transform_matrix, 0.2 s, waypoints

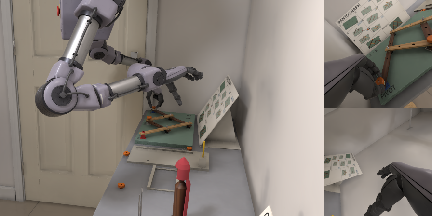R 351 -149 346, 70 8 -71, 60 48 64, 96, tips 15 -12 123, 26 105 124, 5 106 125, -16 106 122, -40 102 103. L 422 534 58, -1 0 -100, -90 44 0, 18, tips 15 -31 124, 22 -64 125, 5 -64 125, -12 -43 56, -28 -40 50. Base. Camera -109 -1347 690, 28 91 -31, 96 -28 6
right matrix: -0.390 0.596 0.702 0.351 0.874 0.480 0.077 -0.149 -0.291 0.644 -0.708 0.346; gripper: 0.096; thumb: 0.015 -0.012 0.123; index: 0.026 0.105 0.124; middle: 0.005 0.106 0.125; ring: -0.016 0.106 0.122; little: -0.040 0.102 0.103
left matrix: -0.443 -0.897 -0.007 0.422 -0.897 0.443 -0.003 0.534 0.006 0.005 -1.000 0.058; gripper: 0.018; thumb: 0.015 -0.031 0.124; index: 0.022 -0.064 0.125; middle: 0.005 -0.064 0.125; ring: -0.012 -0.043 0.056; little: -0.028 -0.040 0.050
base: 0.000 0.000 0.000

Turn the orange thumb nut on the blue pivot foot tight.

right matrix: -0.390 0.596 0.702 0.351 0.873 0.481 0.077 -0.149 -0.291 0.644 -0.708 0.346
left matrix: -0.434 -0.901 -0.007 0.423 -0.901 0.434 -0.004 0.534 0.006 0.004 -1.000 0.059; gripper: 0.005; thumb: 0.015 -0.033 0.123; index: 0.022 -0.063 0.125; little: -0.027 -0.040 0.051
